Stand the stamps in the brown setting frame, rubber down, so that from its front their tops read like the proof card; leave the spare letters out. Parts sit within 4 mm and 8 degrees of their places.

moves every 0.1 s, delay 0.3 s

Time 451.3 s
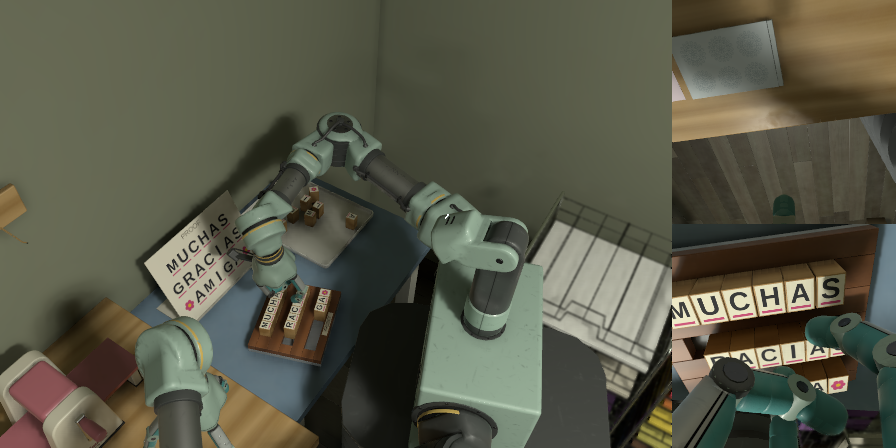C547 R471773449512599507580486558035t500527606i521512647m478512647e502712502 L450732350500600500522500597142t500582647i571459647m429459647e474685285

R494499556501556497500
R496499556500556497500
R497500556500556497500
R498499555499556498500
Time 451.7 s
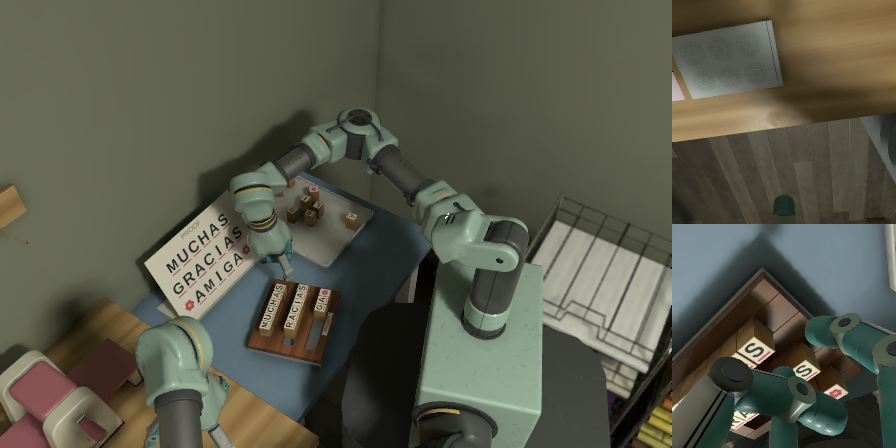C547 R469773467517599499599483499035t500527606i521512647m478512647e513715512 L450732351500600500522500597142t500582647i571459647m429459647e474685285

R499499555499556498500
R500499554499556498500
R501499553499556498500
R501499552498556499500
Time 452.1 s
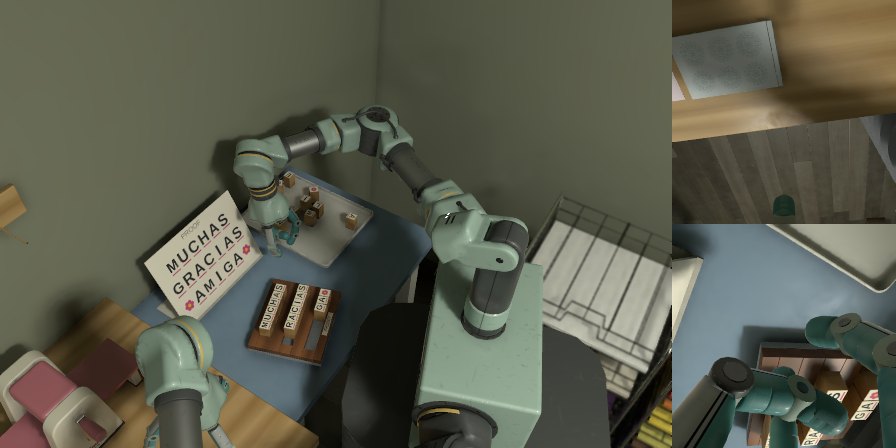C547 R467774485516598487578480441035t500527606i521512647m478512647e523719518 L450732351500600500522500597142t500582647i571459647m429459647e474685285

R501499551498556500500
R502499550498556500500
R502499549498556500500
R502499547498556500500
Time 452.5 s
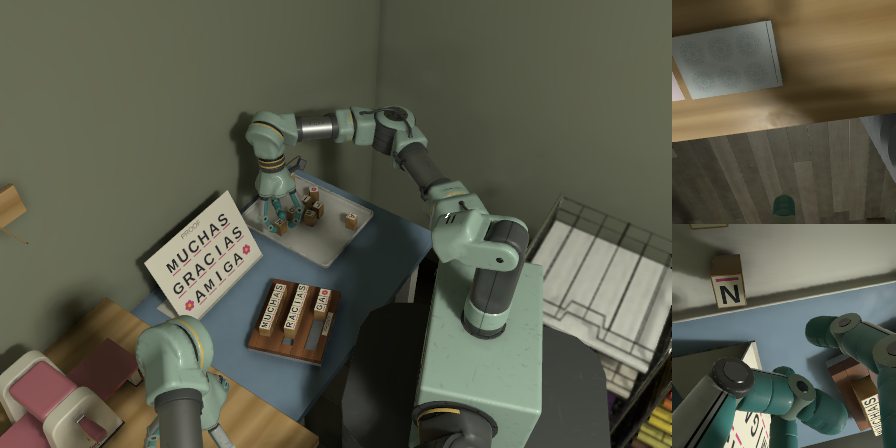C547 R467774503506597478527477407035t500527606i521512647m478512647e532722523 L451732351500600500522500597142t500582647i571459647m429459647e474685285

R502499546498556501500
R501500545498556501500
R501502544498556502500
R500504541498554502500
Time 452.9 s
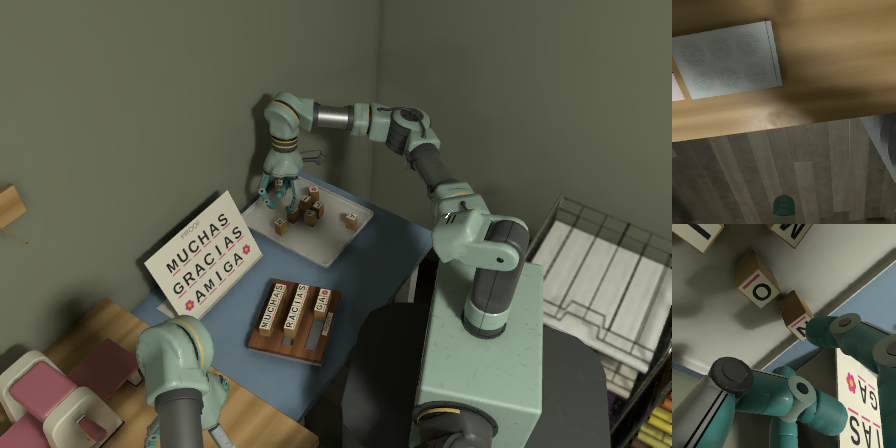C547 R467774519491597476466474409035t500527606i521512647m478512647e541725526 L451732351500600500522500597142t500582647i571459647m429459647e473685285

R500505539499552502500
R499506534499547502500
R498506530499542502500
R498505522500532502500
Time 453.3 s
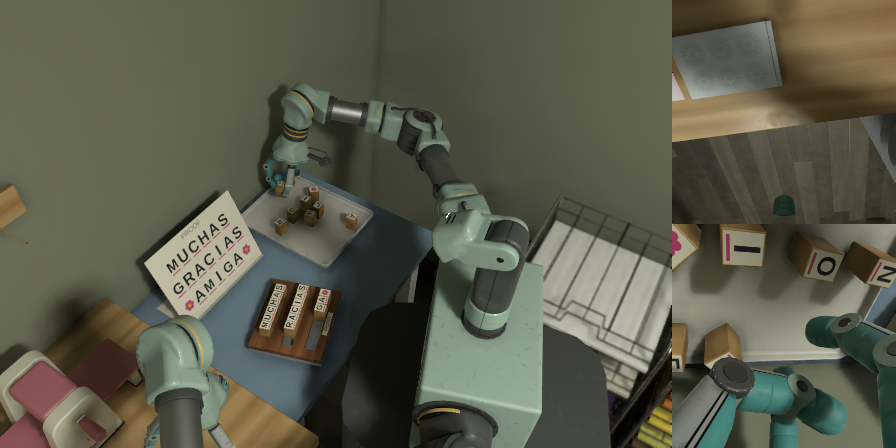C547 R466775534476596484420472447035t500527606i521512647m478512647e548728528 L451732351500600500522500597142t500582647i571459647m429459647e473685285

R499503515500523502500
R500501508500513501500
hold
hold
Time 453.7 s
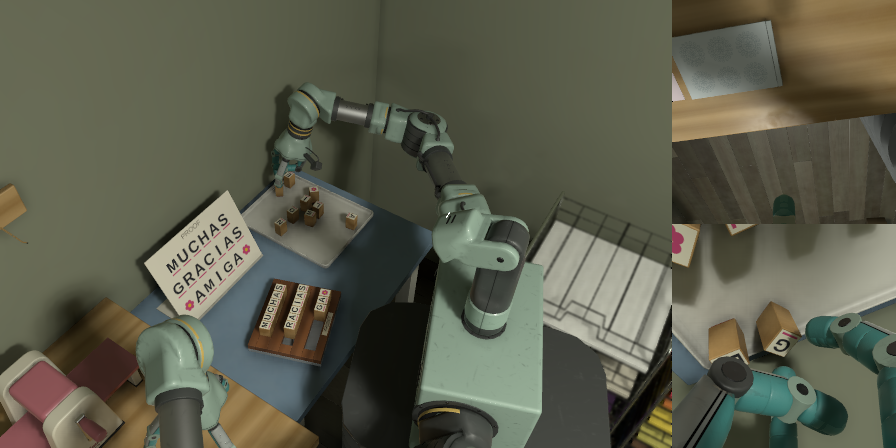C547 R466778544470595496406470487035t500527606i521512647m478512647e551730528 L451732351500600500522500597142t500582647i571459647m429459647e473685285

hold
hold
hold
hold
R500498497
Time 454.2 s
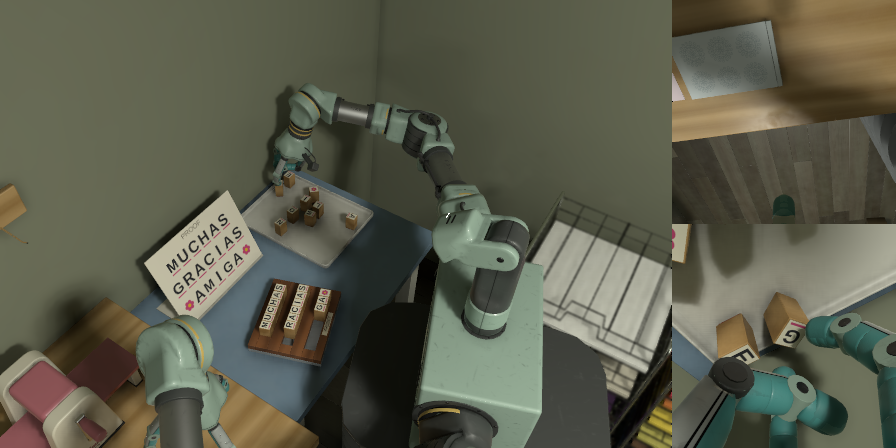C547 R465778545469595498405469495035t500527606i521512647m478512647e551730528 L451732351500600500522500597142t500582647i571459647m429459647e473685285

hold
hold
hold
hold
R501503499
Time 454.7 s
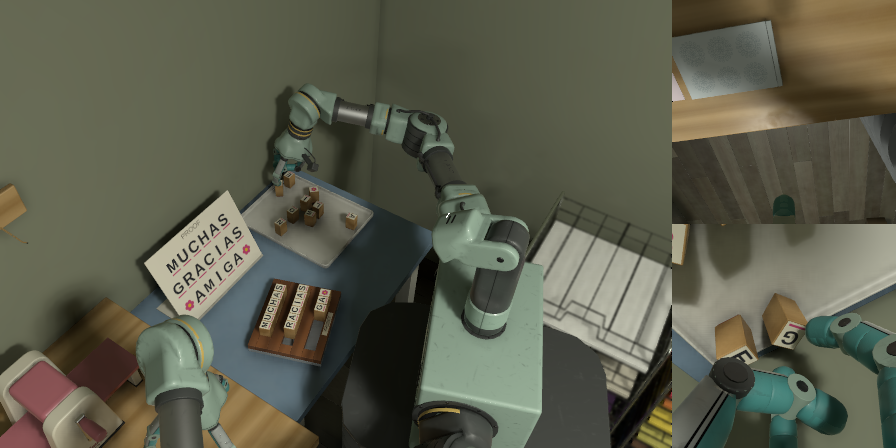C547 R465778545469595498405469495035t500527606i521512647m478512647e551730528 L451732351500600500522500597142t500582647i571459647m429459647e473685285

R501508499
R501512499
R501512499
R500510499
R500508498
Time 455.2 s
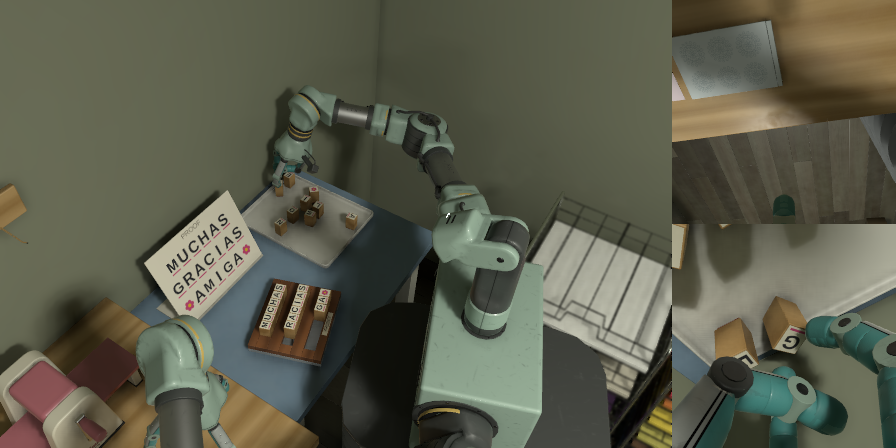C547 R465780545469595498405469494035t500527606i521512647m478512647e551730528 L451732351500600500522500597142t500582647i571459647m429459647e473685285

hold
hold
R501499499
hold
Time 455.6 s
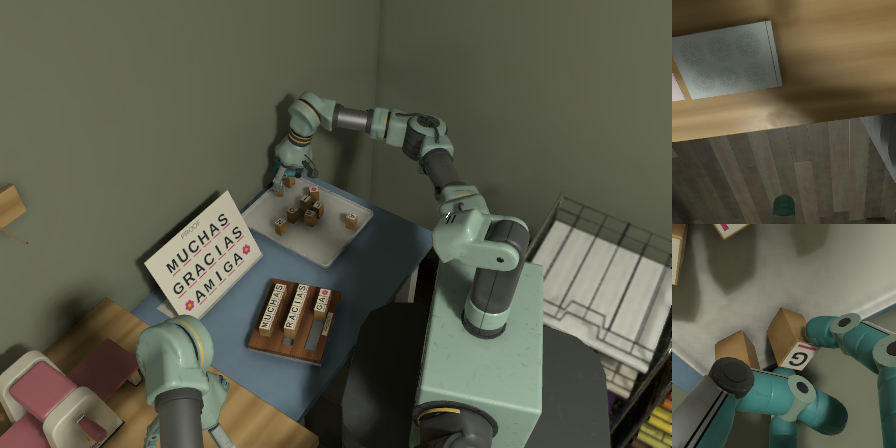C547 R465784545469595498405469495035t500527606i521512647m478512647e552732528 L451732351500600500522500597142t500582647i571459647m429459647e473685285

hold
hold
Ri496498500m505498500
hold
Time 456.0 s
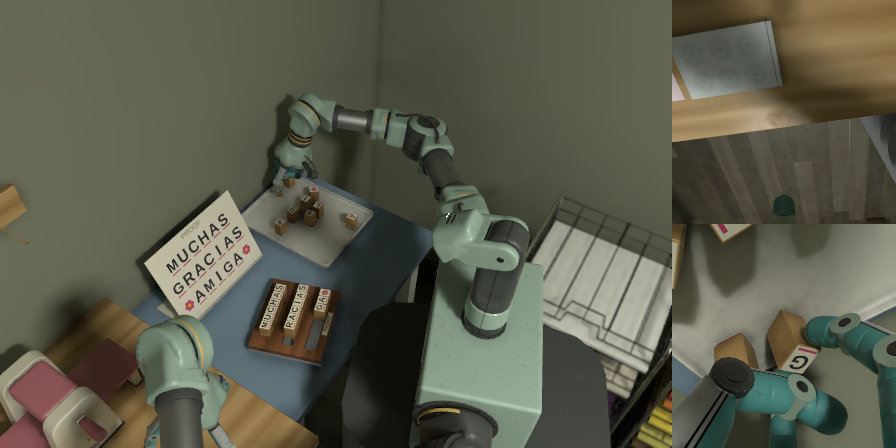C547 R465784545469595498405469494035t500527606i521512647m478512647e552732528 L451732351500600500522500597142t500582647i571459647m429459647e473685285

hold
Ri497498500m504498499
Ri495498499m506497498
Ri493497498m508496497
Ri491497497m509496496
Ri490498497m510497496
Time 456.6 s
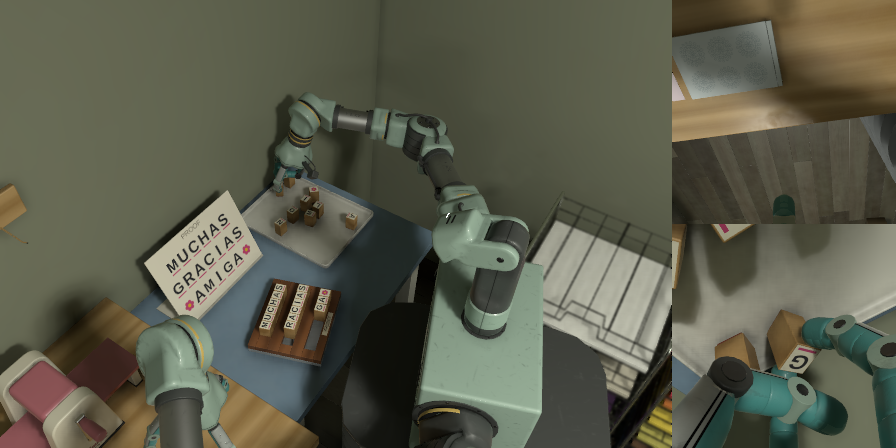C547 R465784545469595498405469494031t500527606i519510647m481511648e552732528 L451732351500600500522500597142t500582647i571459647m429459647e473685285

Ri489499496m511499495
hold
hold
hold
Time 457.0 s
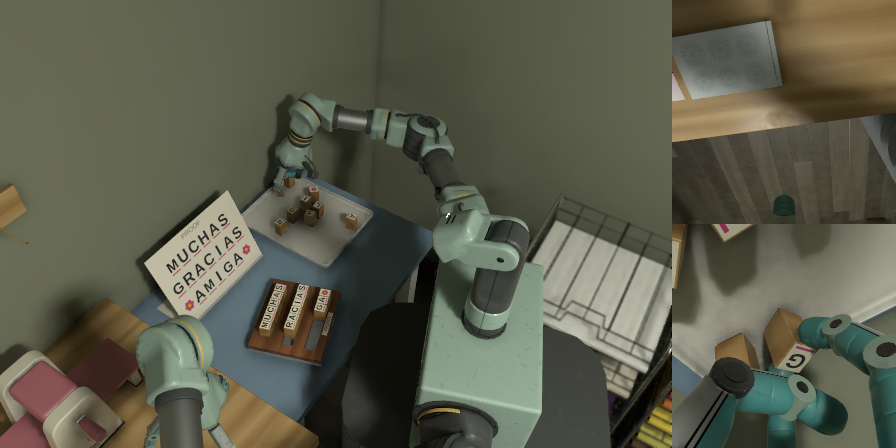C547 R465784545469595498405469494028t500527606i518509647m482508647e552732528 L451732351500600500522500597142t500582647i571459647m429459647e473685285

R501492499
R501484499
R501472499
R501464497
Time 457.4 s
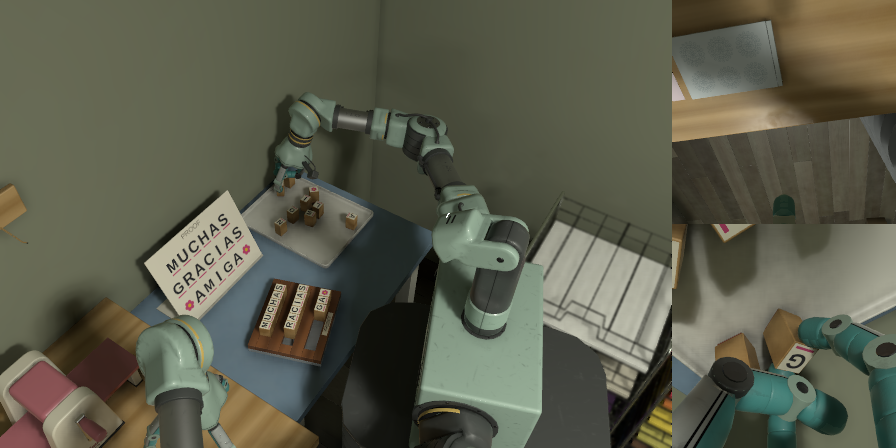C547 R465784545469595498405469494028t500527606i518509647m483508646e552732528 L451732351500600500522500597142t500582647i571459647m429459647e473685285

R501461492501498500500
R502463484501495500500
R504473469500490500500
R506483455500486500500
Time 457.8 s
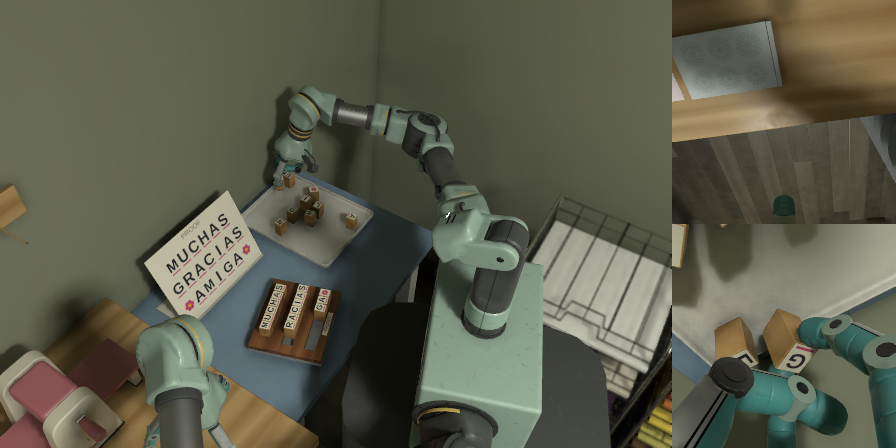C547 R465777545469595498405469495028t500527606i518509647m483508646e551730528 L451732351500600500522500597142t500582647i571459647m429459647e473685285

R507492440500481500500
R508496431500478500500
R509498425500476500500
R509498422500475500500
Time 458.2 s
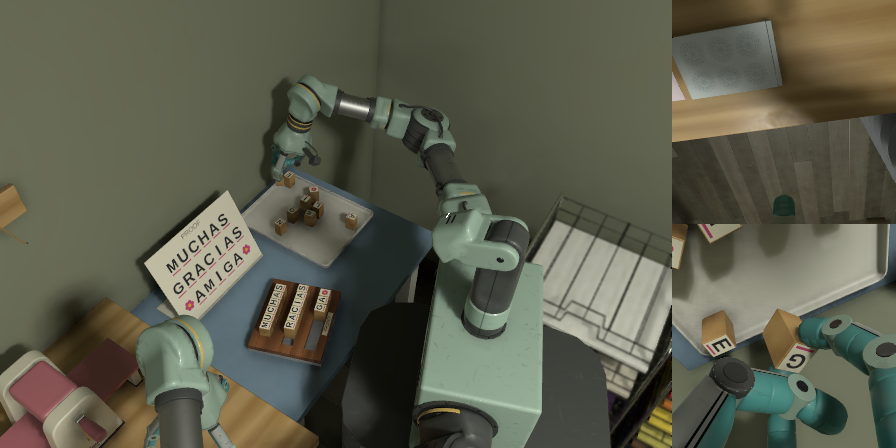C547 R466768537469595496406469486028t500527606i518509647m483508646e552727528 L451732351500600500522500597142t500582647i571459647m429459647e473685285

R508498420499474499500
R508499420499474499500
R508499420499474499500
R508499420500474500500
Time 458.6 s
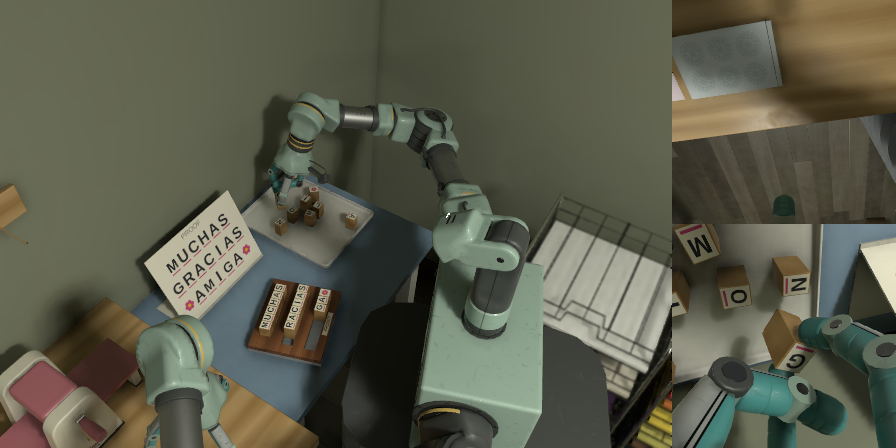C547 R468767514471595489413469462028t500527606i518509647m483508646e553728528 L451732351500600500522500597142t500582647i571459647m429459647e473685285

R508498420500474500500
R508498420499474500500
R507499420499474500500e454503485
R507501420499475500500
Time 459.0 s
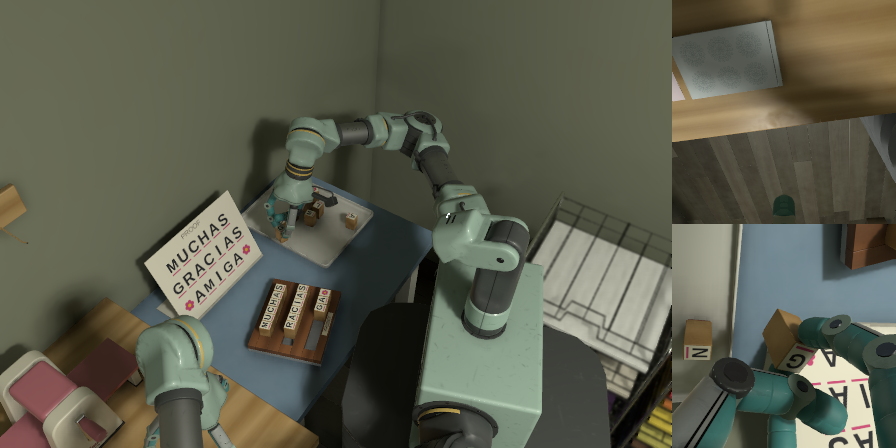C547 R470768488476595481427470439028t500527606i518509647m483508646e546729527 L450732351500600500522500597142t500582647i571459647m429459647e473685285

R507502422500475500500
R507504425500477500500
R506505432500479500500
R505505441499481500500
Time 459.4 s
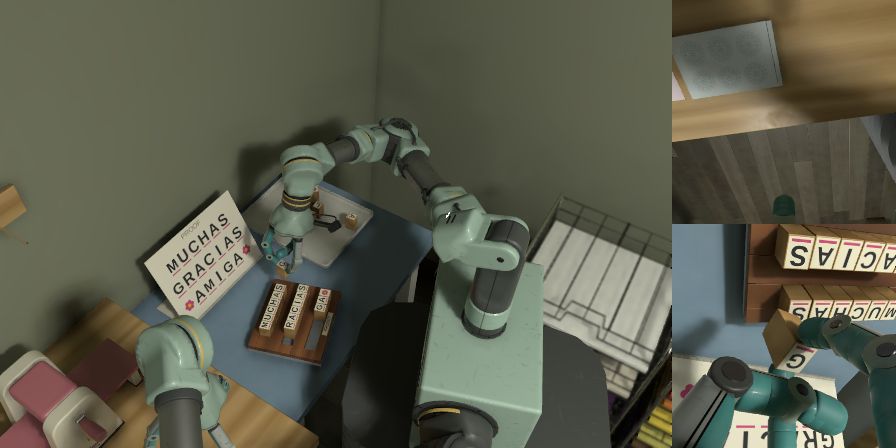C547 R473768461483595474448469420028t500527606i518509647m483508646e532730523 L451732351500600500522500597142t500582647i571459647m429459647e473685285

R505504455499485500500
R504502468499490500500
R503501482500494500500
hold
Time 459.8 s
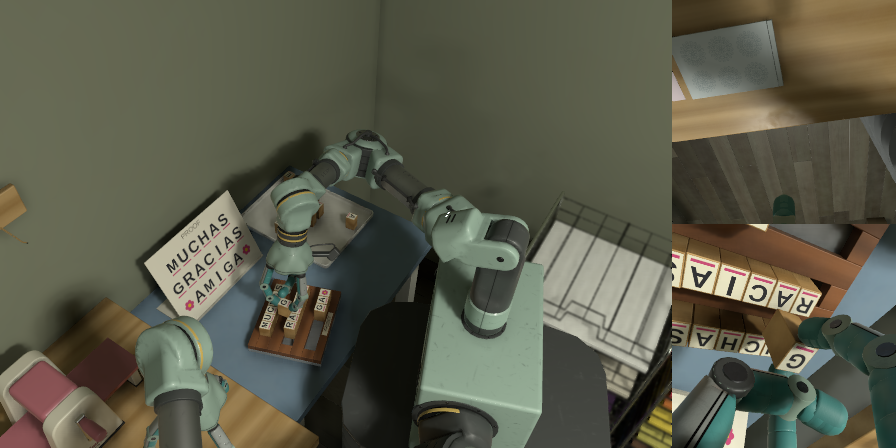C547 R474770438490595471469470410028t500527606i518509647m483508646e515732513 L450733351500600500522500597142t500582647i571459647m429459647e473685285

hold
hold
hold
hold
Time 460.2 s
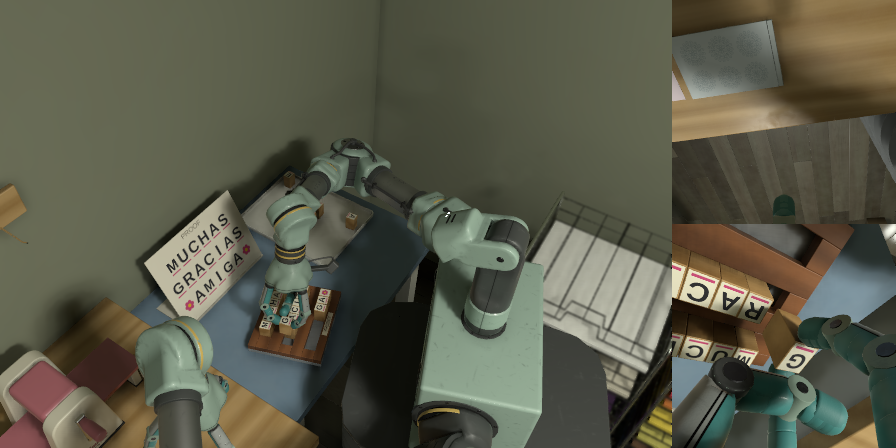C547 R475770430493595470478470407028t500527606i518509647m483508646e508733508 L450732350500600500522500597142t500582647i571459647m429459647e473685285

hold
R501499501
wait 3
R501501500498498499500
R500503500497496497500
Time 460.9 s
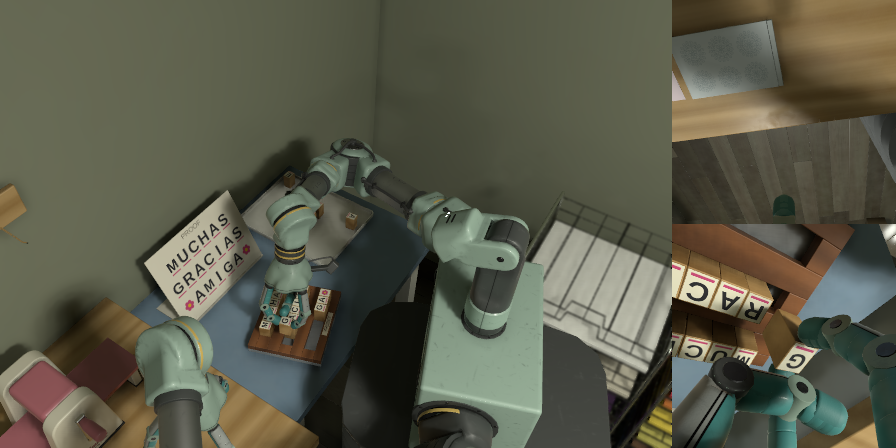C547 R475771430493595470478470407028t500527606i518509647m483508646e508733508 L450732350500600500522500597142t500582647i571459647m429459647e473685285

R500509500
R501514501
R502519501
R501520501
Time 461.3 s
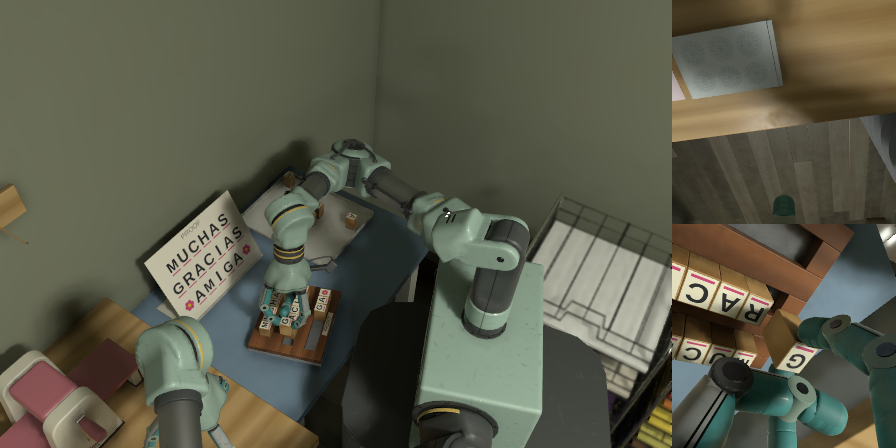C547 R475771430495595468480468407028t500527606i518509647m483508646e509734509 L450732350500600500522500597142t500582647i571459647m429459647e473685285

R501519500
R501516500
R501512500
R501508500
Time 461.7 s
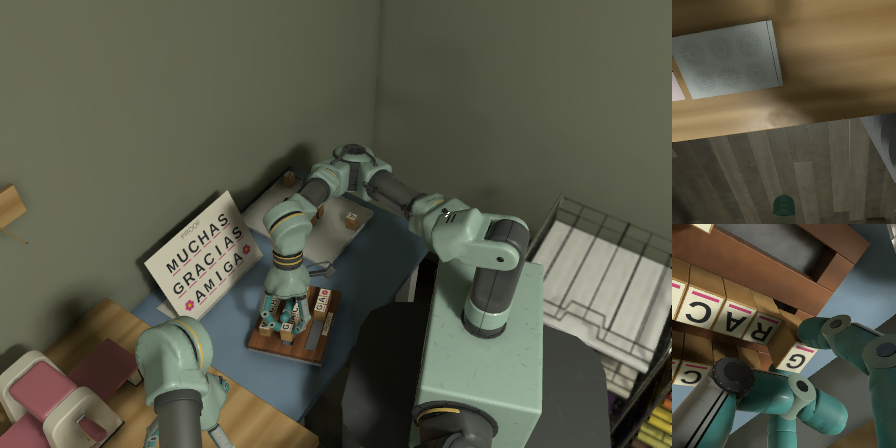C547 R475778430497595468480468407028t500527606i518509647m483508646e510738509 L450732351500600500522500597142t500582647i571459647m429459647e473685285

R501504499
hold
hold
hold
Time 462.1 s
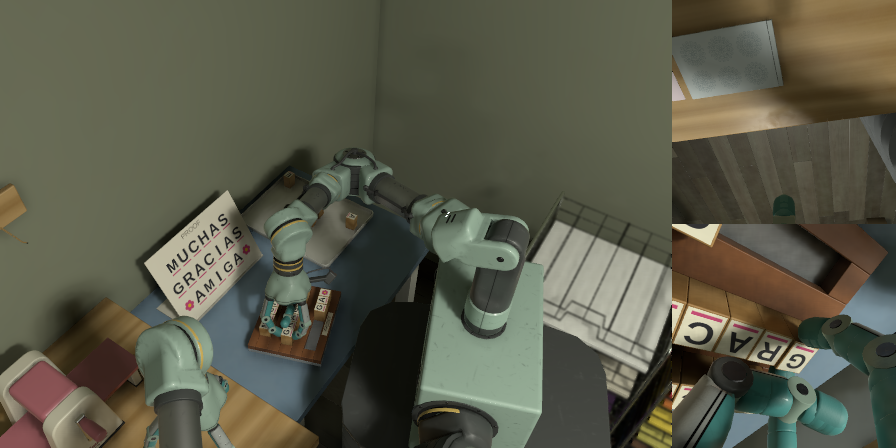C547 R475782431497595468480468407028t500527606i518509647m483508646e511740509 L450732351500600500522500597142t500582647i571459647m429459647e473685285

Ri504502500m494503500
Ri507504500m490506500
Ri510506500m491505499
Ri506504500m494504500
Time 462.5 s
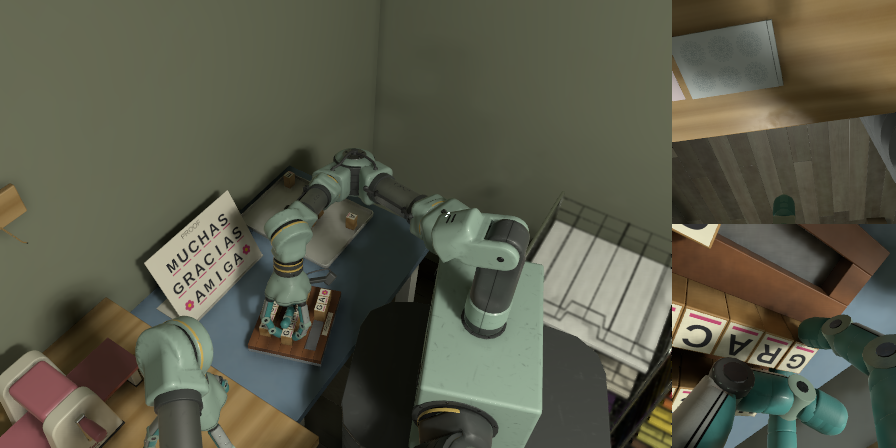C547 R475782430497595468480468407028t500527606i518509647m482508646e511741509 L450732351500600500522500597142t500582647i571459647m429459647e473685285

Ri500501500m501501500
Ri496499500m504499501
hold
Rm503499501
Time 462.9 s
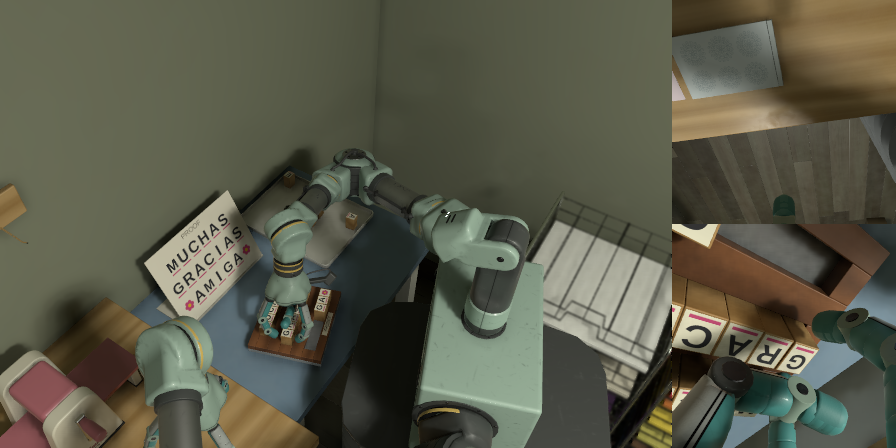C547 R475782430497595468480468407041t500527606i526514647m474513646e511741509 L450732351500600500522500597142t500582647i571459647m429459647e473685285

hold
hold
R501493500m501500500
R501487501
R502480507500499500500
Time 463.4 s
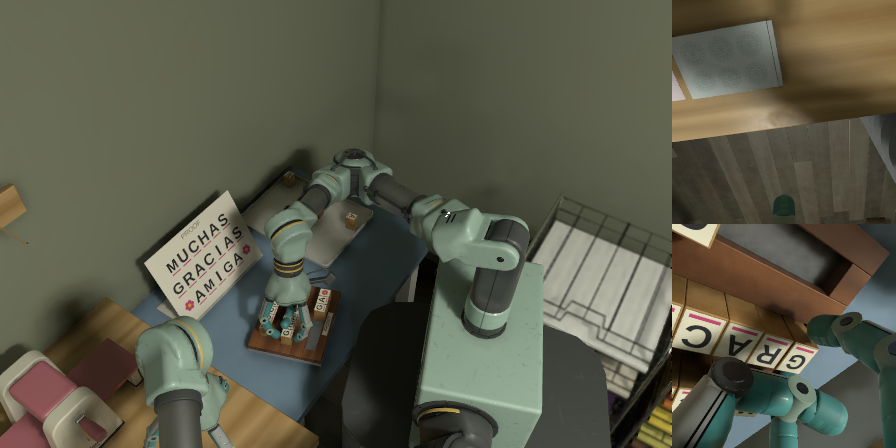C547 R475782430497595468480468407036t500527606i522512647m478512647e511741509 L450732351500600500522500597142t500582647i571459647m429459647e473685285

R502477515501498500500
R503480531502497500500
R505486548504495500500
R506492565506494500500
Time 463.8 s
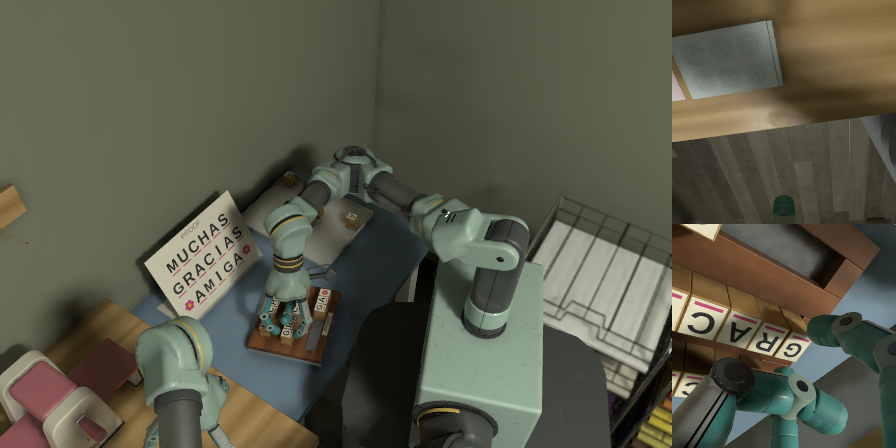C547 R475778431497595468481468407035t500527606i522512647m478512647e511739509 L450732350500600500522500597142t500582647i571459647m429459647e473685285

R507495576507492499500
R508497582507491499500
R508497585507491500500
R508498587508491500500
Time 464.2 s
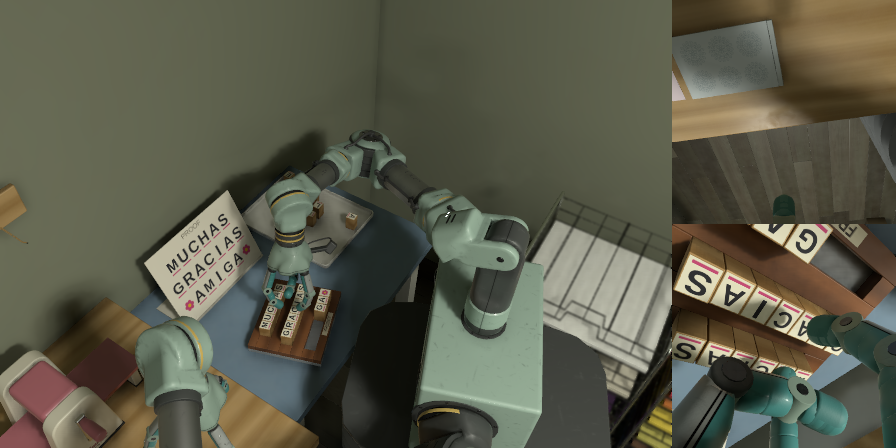C547 R476774447498596472486472405036t500527606i522512647m478512647e519733516 L450732351500600500522500597142t500582647i571459647m429459647e473685285

R508497587508491501500
R509497587508491501500
R509498587508491501500
R509499587509490501500
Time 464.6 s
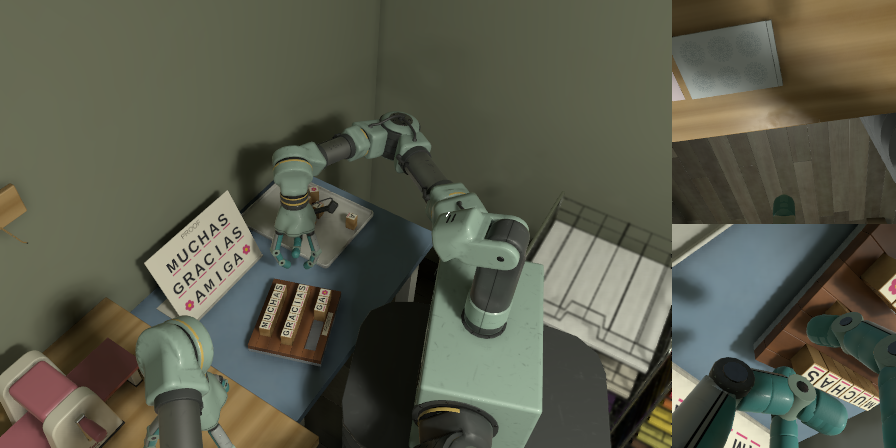C547 R479774476501598480495480402035t500527606i522512647m478512647e535727524 L451732351500600500522500597142t500582647i571459647m429459647e473685285

R508501586509490501500
R508503584509491501500
R507504580508491502500
R507505572507492502500
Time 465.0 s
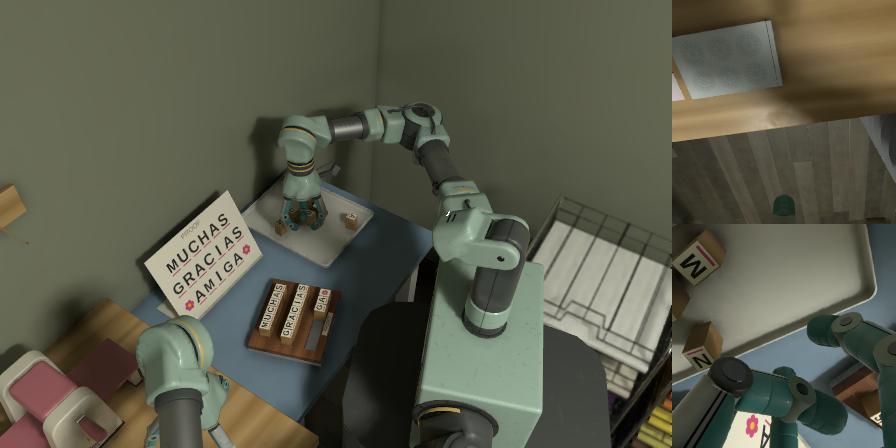C547 R481774505502599488506488401035t500527606i522512647m478512647e548723527 L451732351500600500522500597142t500582647i571459647m429459647e473685285

R506506563506493502500
R505505548505495501500
R504503534504496501500
R502501519
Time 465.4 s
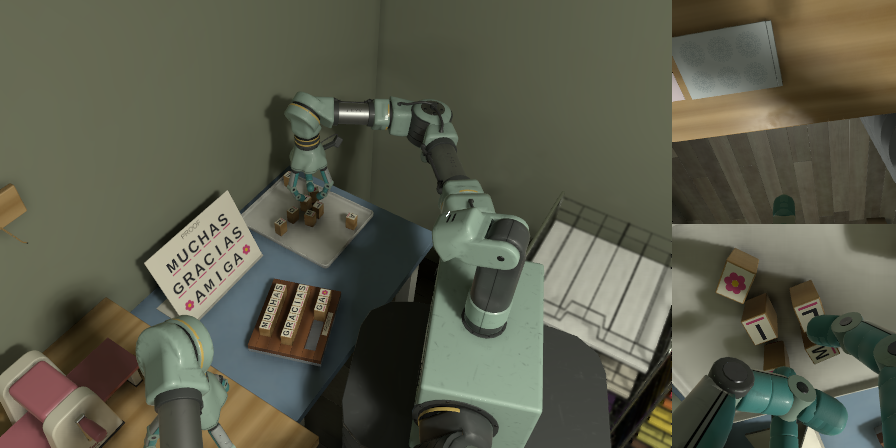C547 R484775531501600495515495401035t500527606i522512647m478512647e553722528 L451732351500600500522500597142t500582647i571459647m429459647e473685285

hold
hold
R501499499501500500500
hold
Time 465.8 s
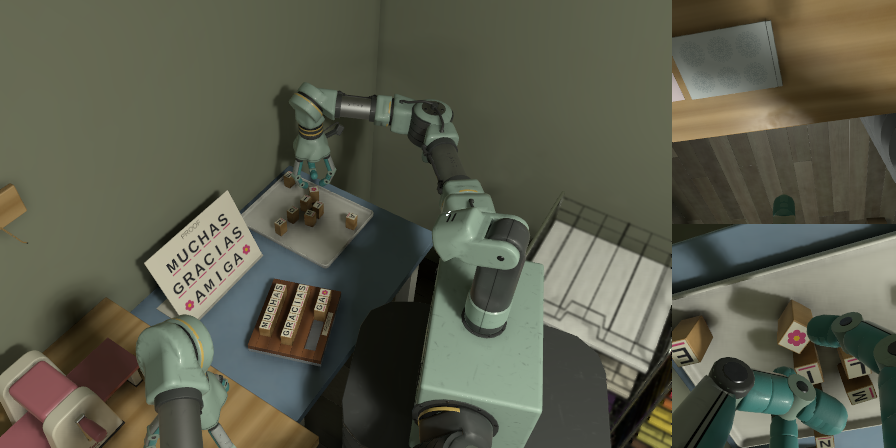C547 R485777542500600499520499402035t500527606i522512647m478512647e554722529 L451732351500600500522500597142t500582647i571459647m429459647e473685285

hold
R500503500
R500507501
R500511501
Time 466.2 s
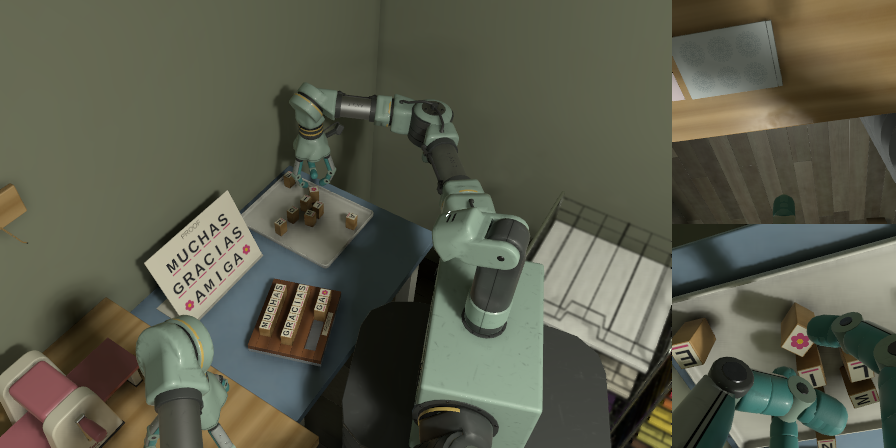C547 R485777542500600500520500402035t500527606i522512647m478512647e554722529 L451732351500600500522500597142t500582647i571459647m429459647e473685285

R500512500
R500510499
R501508499
hold
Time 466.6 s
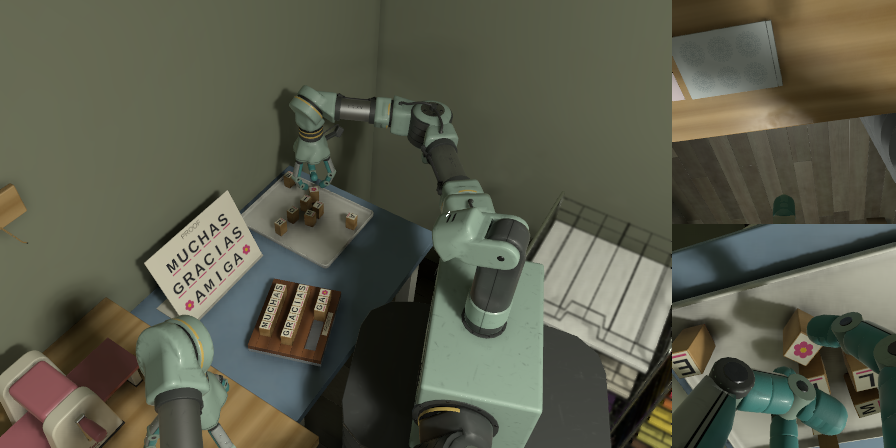C547 R484780543500600500520500402035t500527606i522512647m478512647e554723529 L451732351500600500522500597142t500582647i571459647m429459647e473685285

R501501499
hold
hold
hold
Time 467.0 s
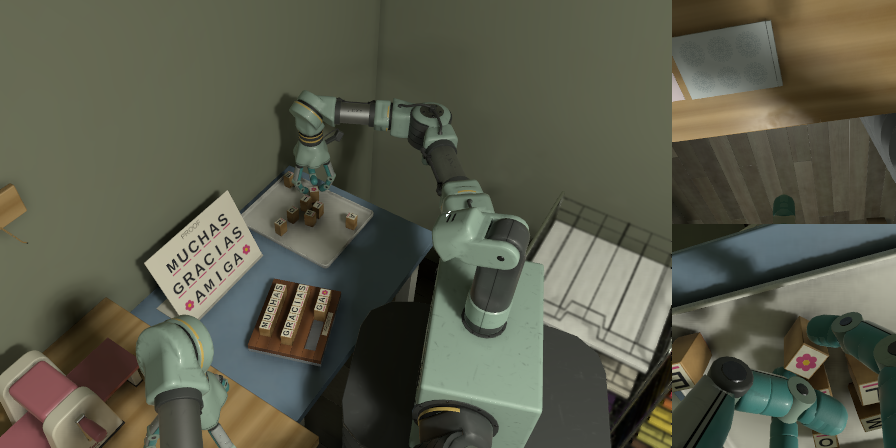C547 R484783543500600500520500402036t500527606i522512647m478512647e554724529 L451732351500600500522500597142t500582647i571459647m429459647e473685285

hold
hold
R501498498
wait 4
Ri495497500m505497500
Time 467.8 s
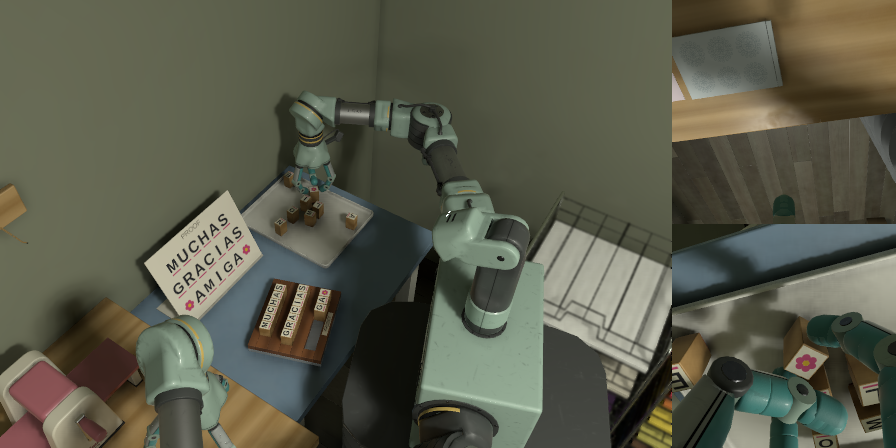C547 R484783543500600500520500402035t500527606i522512647m478512647e554724529 L451732351500600500522500597142t500582647i571459647m429459647e473685285

hold
hold
Ri496498499m503498499
Ri494498498m505498498
Ri492498497m507498498
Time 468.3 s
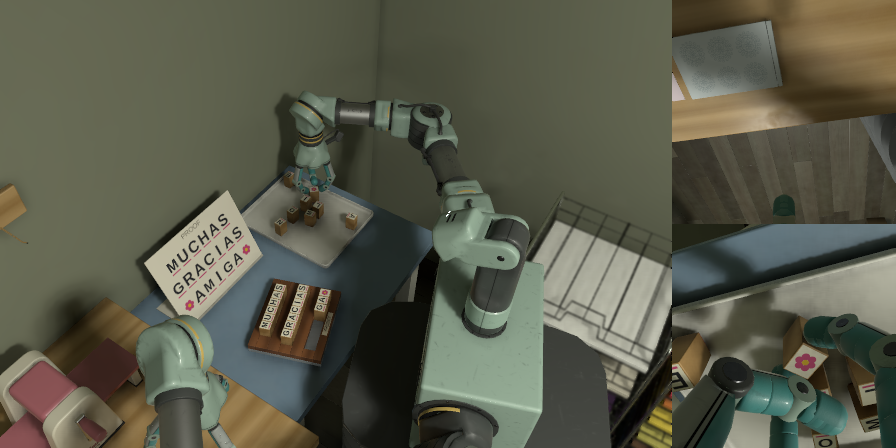C547 R484783543500600500520500402031t500527606i519511647m481511647e554724529 L451732351500600500522500597142t500582647i571459647m429459647e473685285

Ri491499496m508499497
Ri490499496m510499497
Ri489500496m511500496
hold
